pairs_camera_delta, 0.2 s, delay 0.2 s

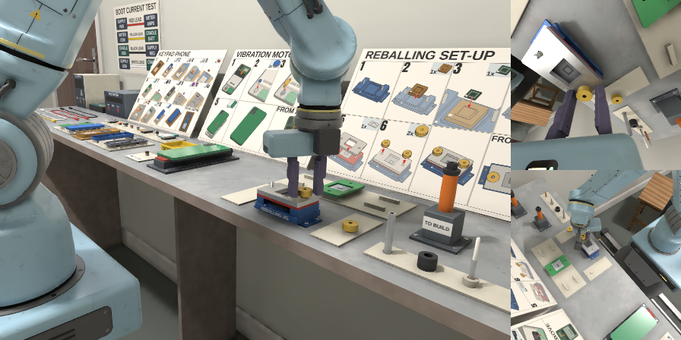R 89 25 589, -1 96 28, 96 -7 26, 29. Camera 237, 2 -96 -27

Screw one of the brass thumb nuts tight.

position x=-9 y=-3 z=+9 rotation rx=+0.4 ry=-50.4 rz=-14.1
